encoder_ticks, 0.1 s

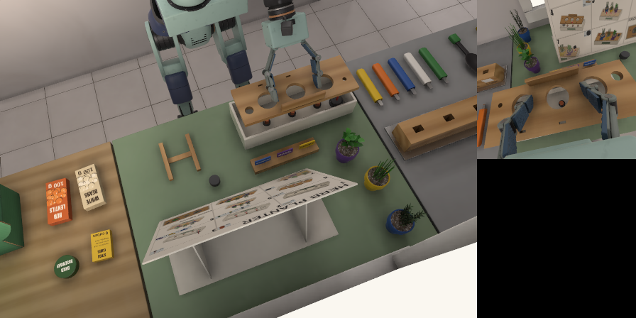R joints 30 24 67 137 79 -41 118, 481 152 129, 64 -2 -77, -2 -100 1, 107. Torso joints 354. Base. Camera 950 -140 891, -40 10 -91, 35 94 -5
2386,2324,2805,3612,2945,1584,3388,107,354,0,0,2048

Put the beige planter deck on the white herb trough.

2367,2345,2790,3621,2903,1563,3426,96,354,0,0,2048
